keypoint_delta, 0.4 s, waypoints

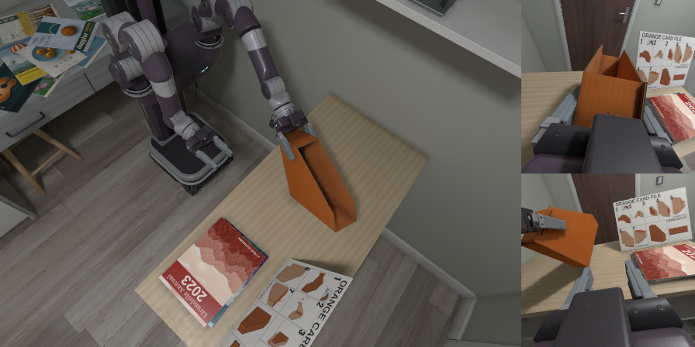R -56 847 481, 76 11 -64, -65 0 -76, 60. L 206 777 486, 47 35 -81, -87 0 -50, 86. Base. Camera 1013, 8 89 45, 100 -9 0

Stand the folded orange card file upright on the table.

R483488404497588537458589496 L508574463519439496491439477 B500500500
